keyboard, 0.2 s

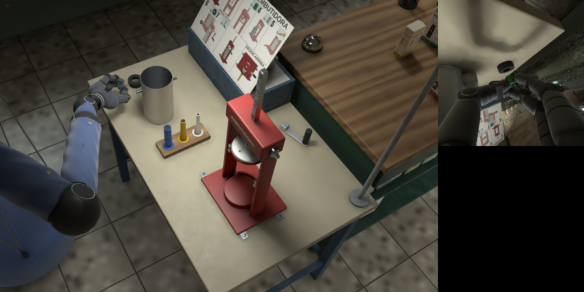R -300 1301 1187, 26 48 84, -79 -39 47, 0, tips 0 -13 175, 15 16 178, -15 4 174. Base. Camera 1387, 4 81 58, 100 -5 0

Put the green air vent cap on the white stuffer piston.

> a1 r1 s4 x1
